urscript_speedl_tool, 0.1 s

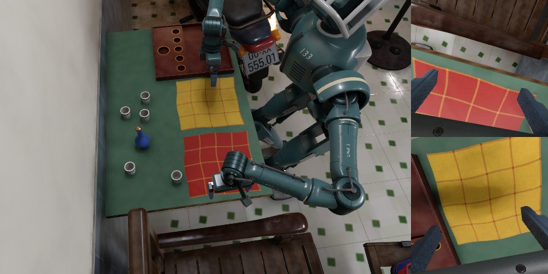R 31 915 834, 0 100 0, 13 0 -99, 110. L 87 989 384, 0 100 2, -98 0 -20, 110. Base. Camera 1067, 1 86 51, 100 -1 0

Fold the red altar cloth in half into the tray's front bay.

speedl(in_tool([0.000, 0.000, 0.000, 0.00, 0.00, 0.00]), a=5) # right
rq_move(0) # right
speedl(in_tool([-0.010, 0.019, -0.006, -0.02, 0.04, 0.16]), a=5) # left
rq_move(0) # left
set_base([0.000, 0.000, 0.00])
